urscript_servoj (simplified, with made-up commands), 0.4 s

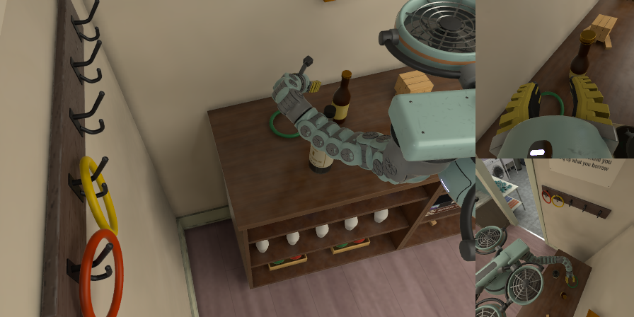R joints 76 20 -18 11 109 31 66, 395 -515 273, -51 -64 -58, -79 61 1, 46. Torso joints 905. Camera 617 496 1262, 3 -58 -81, -100 4 -7
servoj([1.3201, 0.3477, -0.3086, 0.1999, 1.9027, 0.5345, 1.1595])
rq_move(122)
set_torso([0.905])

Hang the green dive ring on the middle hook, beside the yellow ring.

servoj([1.3253, 0.3471, -0.3138, 0.2010, 1.8958, 0.5356, 1.1555])
rq_move(126)
set_torso([0.863])
